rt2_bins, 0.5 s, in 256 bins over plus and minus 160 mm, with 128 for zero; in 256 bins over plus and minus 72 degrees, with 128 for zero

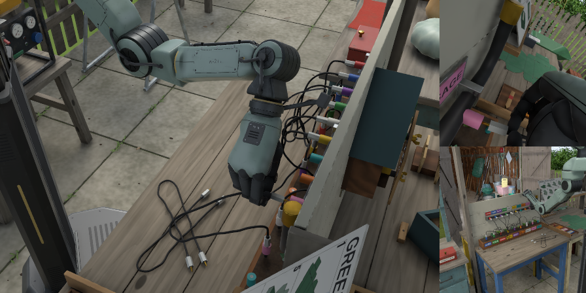R 427 -614 284, 11 -11 -99, -75 -67 -1, 0, tips 19 44 129, 26 62 131, 8 52 82, -13 50 72. Base. Camera 164 -1175 980, 21 71 -68, 96 -29 0

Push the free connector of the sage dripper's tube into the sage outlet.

0 135 123 129 128 128 128 254 128 129 127 129 126 126 128 128 129 128 128 129 128 128 128
